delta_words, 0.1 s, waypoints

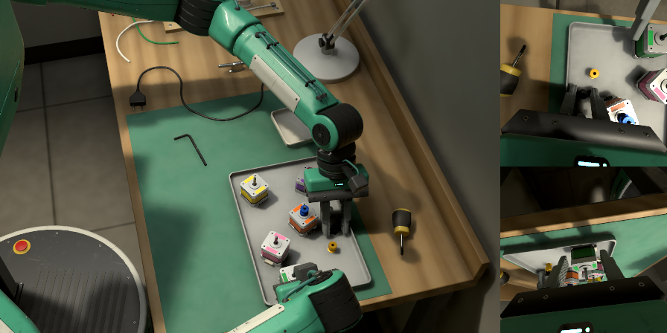R 94 1049 532, -17 82 55, -96 0 -29, 57. L 174 1067 662, 6 91 -42, -99 0 -14, 25. Base. Camera 1087, 1 80 60, 100 -1 0

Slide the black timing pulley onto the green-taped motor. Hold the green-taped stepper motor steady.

R down 1 near 1 tipnear 1 ccw 1 close 21 L right 0 close 15 B500500500
